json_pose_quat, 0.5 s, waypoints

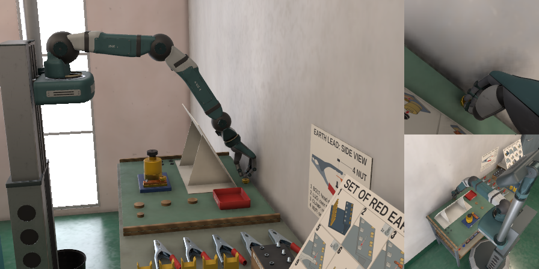R 705 -51 50, -13 1 -99, 99 -10 -13, 0, tips 16 42 122, 23 56 124, 6 56 123. Base. Camera 204 -1802 685, 19 95 -25, 98 -19 -1
{"arm": {"position": [0.705, -0.051, 0.050], "rotation": [0.046, -0.740, -0.670, 0.043], "gripper": 0.000, "thumb": [0.016, 0.042, 0.122], "index": [0.023, 0.056, 0.124], "middle": [0.006, 0.056, 0.123]}, "base": [0.000, 0.000, 0.000]}

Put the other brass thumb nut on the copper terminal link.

{"arm": {"position": [0.705, -0.051, 0.048], "rotation": [0.046, -0.741, -0.669, 0.042], "gripper": 0.012, "thumb": [0.015, 0.033, 0.124], "index": [0.024, 0.060, 0.125], "middle": [0.006, 0.060, 0.125]}}
